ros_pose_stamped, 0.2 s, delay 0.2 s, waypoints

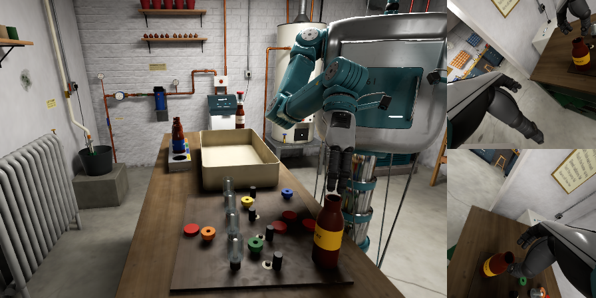R 554 -125 218, 0 0 -100, 100 -7 0, 47, tips 15 16 124, 24 78 126, 6 77 125. L 437 129 260, 0 0 -100, -100 0 0, 96, tips 15 12 123, 21 -106 124, 4 -106 125. Base. Camera 1066 -166 453, -87 -35 -34, -37 93 -1
right_pose: {position: {x: 0.5536, y: -0.1252, z: 0.2176}, orientation: {x: -0.732, y: -0.681, z: 0.002, w: 0.001}}
right_gripper: {position: 0.0468}
right_thumb: {thumb_x: 0.0155, thumb_y: 0.0158, thumb_z: 0.1243}
right_index: {index_x: 0.0237, index_y: 0.0779, index_z: 0.1255}
right_middle: {middle_x: 0.0065, middle_y: 0.0773, middle_z: 0.1251}
left_pose: {position: {x: 0.4365, y: 0.1293, z: 0.2603}, orientation: {x: -0.707, y: 0.707, z: 0.000, w: 0.000}}
left_gripper: {position: 0.0960}
left_thumb: {thumb_x: 0.0152, thumb_y: 0.0120, thumb_z: 0.1231}
left_index: {index_x: 0.0212, index_y: -0.1057, index_z: 0.1242}
left_middle: {middle_x: 0.0041, middle_y: -0.1062, middle_z: 0.1253}
base: {forward: 0.0000, left: 0.0000, turn_left: 0.000}

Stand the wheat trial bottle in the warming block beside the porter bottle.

right_pose: {position: {x: 0.5536, y: -0.1256, z: 0.2138}, orientation: {x: -0.732, y: -0.681, z: -0.001, w: 0.001}}
right_gripper: {position: 0.0471}
right_thumb: {thumb_x: 0.0157, thumb_y: 0.0153, thumb_z: 0.1243}
right_index: {index_x: 0.0237, index_y: 0.0784, index_z: 0.1254}
right_middle: {middle_x: 0.0064, middle_y: 0.0771, middle_z: 0.1250}
left_pose: {position: {x: 0.4364, y: 0.1293, z: 0.2600}, orientation: {x: -0.707, y: 0.707, z: 0.000, w: 0.000}}
base: {forward: 0.0000, left: -0.0002, turn_left: 0.001}
